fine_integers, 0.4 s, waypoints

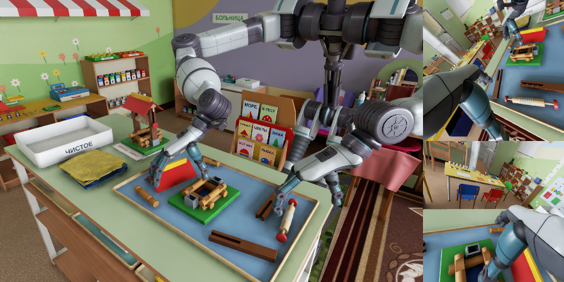R 799 -130 97, 9 11 -99, 82 -57 1, 119, tips 21 -19 149, 30 135 150, 6 136 152. L 705 230 143, 0 1 -100, -77 64 0, 119, tips 21 20 148, 30 -134 152, 6 -137 151. Camera 1239 387 563, -67 -60 -44, -67 75 1
79911,-13049,9652,-27293,-14222,-2058,11900,2134,-1894,14893,2957,13484,15037,553,13610,15172,70472,22967,14321,-13230,28413,62,11900,2128,2009,14849,2992,-13381,15192,550,-13703,15095

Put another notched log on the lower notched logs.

83883,-18169,9137,-30067,-7768,-2454,11900,2156,-1931,14822,2959,13501,15031,553,13603,15179,70496,22962,14367,-13229,28410,53,11900,2110,2009,14846,3026,-13905,14932,550,-13699,15101
